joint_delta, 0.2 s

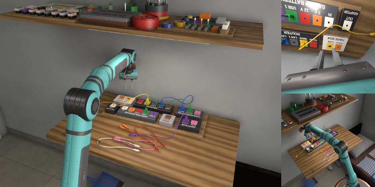R joints -19 18 76 3 78 -18, 821 280 161, 12 10 -99, -60 80 0, 27. Base. Camera -248 -594 864, 71 52 -48, 59 -81 1

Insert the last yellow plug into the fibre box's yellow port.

R444506491453526832500 B500500500
